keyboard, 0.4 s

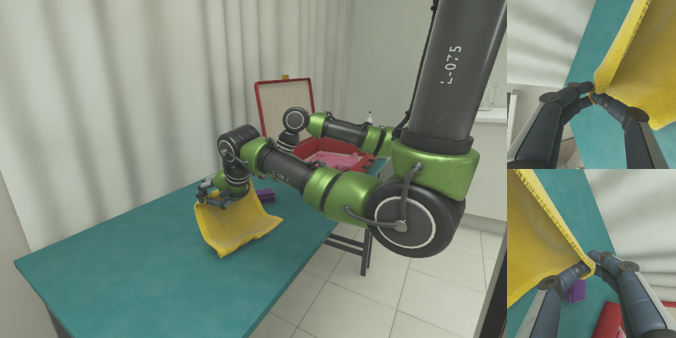R -19 298 856, -69 53 50, -20 -80 57, 0, tips 0 -7 146, 12 3 147, -12 4 147. L -146 313 671, -69 53 50, 61 80 -1, 0, tips 0 9 144, 12 -6 146, -12 -3 145. Base. Camera 473, -1 33 94, 100 4 0

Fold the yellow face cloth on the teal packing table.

R> a25 f21 w18 L> a23 f20 w17
